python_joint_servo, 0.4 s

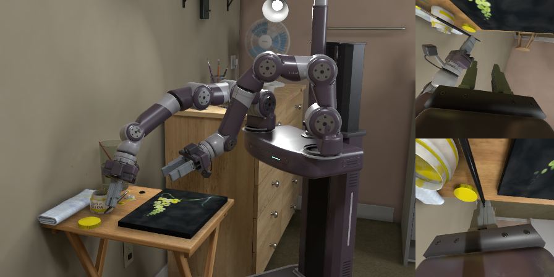R joints -14 71 4 41 21 35 -56, 708 21 752, 42 32 -85, -79 59 -17, 4. L joints -32 6 69 84 -131 55 167, 531 55 830, 93 14 -34, -18 98 -7, 34. Torso joints 556. Camera 1033 1349 1278, -43 -87 -24, -90 44 0
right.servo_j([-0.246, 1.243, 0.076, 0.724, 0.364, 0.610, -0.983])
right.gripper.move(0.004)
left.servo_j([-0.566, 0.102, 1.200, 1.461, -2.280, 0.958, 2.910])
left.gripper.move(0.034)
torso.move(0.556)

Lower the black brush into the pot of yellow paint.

right.servo_j([-0.237, 0.975, 0.272, 0.893, 0.617, 0.247, -1.146])
right.gripper.move(0.000)
left.servo_j([-0.566, 0.103, 1.200, 1.461, -2.280, 0.957, 2.909])
